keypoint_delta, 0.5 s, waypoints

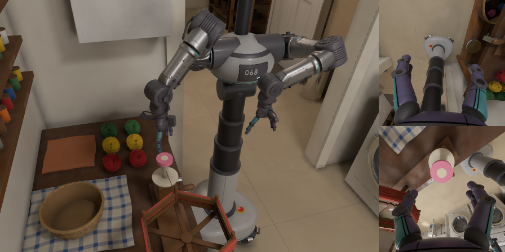R -61 608 698, 7 100 -2, 27 0 96, 72, tips 0 -42 96, 8 41 97, -8 41 97. L 258 631 794, 0 100 0, -96 0 -27, 83, tips 0 50 96, 8 -49 97, -8 -49 97. Camera 1665, 2 62 79, 100 -3 0

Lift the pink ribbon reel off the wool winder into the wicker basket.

R500528500502500505500500496t500500500i500500500m500500500 L500524501
